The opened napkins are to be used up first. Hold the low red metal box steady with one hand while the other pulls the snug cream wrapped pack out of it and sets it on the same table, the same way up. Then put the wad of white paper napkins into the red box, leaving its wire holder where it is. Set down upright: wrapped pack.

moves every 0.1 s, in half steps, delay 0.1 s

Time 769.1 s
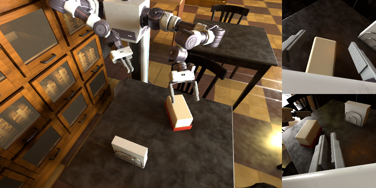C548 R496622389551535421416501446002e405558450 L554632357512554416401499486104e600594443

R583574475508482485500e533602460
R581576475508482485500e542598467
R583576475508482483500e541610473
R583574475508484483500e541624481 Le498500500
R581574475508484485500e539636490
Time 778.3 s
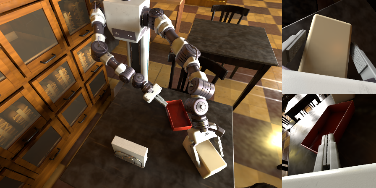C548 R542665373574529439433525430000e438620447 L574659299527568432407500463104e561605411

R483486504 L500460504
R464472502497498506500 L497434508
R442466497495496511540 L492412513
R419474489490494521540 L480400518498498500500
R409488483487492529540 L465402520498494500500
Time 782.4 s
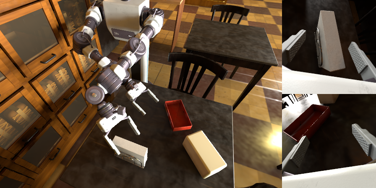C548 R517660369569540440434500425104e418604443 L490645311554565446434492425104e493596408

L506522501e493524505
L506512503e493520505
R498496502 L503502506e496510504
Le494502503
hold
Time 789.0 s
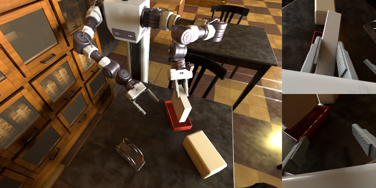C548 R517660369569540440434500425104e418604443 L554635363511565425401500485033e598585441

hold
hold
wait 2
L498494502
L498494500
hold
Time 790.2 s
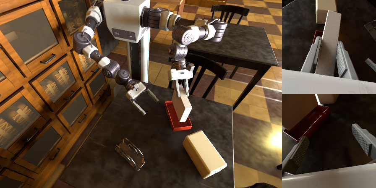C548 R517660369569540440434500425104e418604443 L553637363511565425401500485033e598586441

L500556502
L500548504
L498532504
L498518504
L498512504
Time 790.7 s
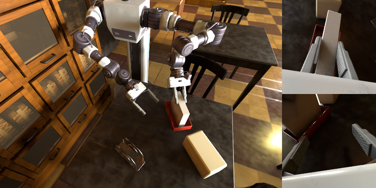C548 R517660369569540440434500425104e418604443 L553648363511564424401500485033e599589442

hold
hold
hold
hold
L498508502504502500537
hold
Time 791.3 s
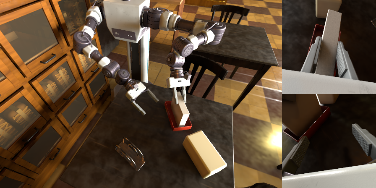C548 R516660369569540440434500425104e418604443 L553649363511565425401500486035e599590442

L498502502500500500500
hold
hold
L500496502
hold
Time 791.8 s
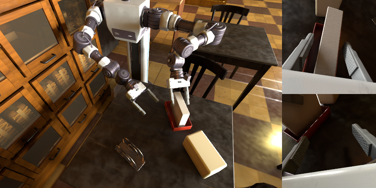C548 R517660369569540440434500425104e418604443 L553649363511565425401500486070e599590442

L500498502
L498496504
L498484502
L498468498500500500534
L498452496
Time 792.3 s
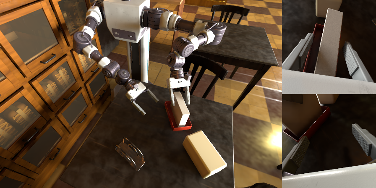C548 R517660369569540440434500425104e418604443 L553647362511565425401500486070e599589442

L499442494
L499428492
L501418490
L501424492e489470489
L499442494e493462495
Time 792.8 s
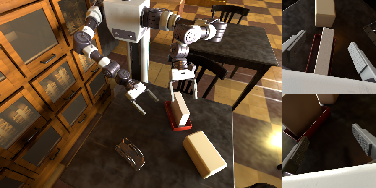C548 R517660369569540440434500425104e418604443 L554629360511565425401500486104e597584440

L500464496e494470497
hold
hold
L498498504
hold
hold
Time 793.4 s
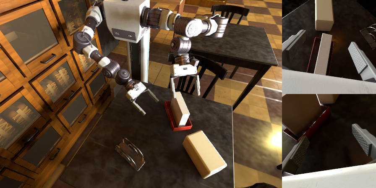C548 R517660369569540440434500425104e418604443 L554625359511565425401500485104e597580440

hold
hold
hold
hold
hold
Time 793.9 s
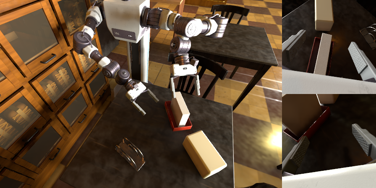C548 R517660369569540440434500425104e418604443 L554625359511565425401500486104e597580440

hold
hold
hold
hold
hold
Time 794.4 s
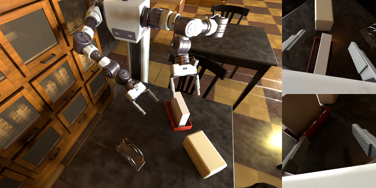C548 R517660369569540440434500425104e418604443 L554625359511565425401500486104e597580440

done
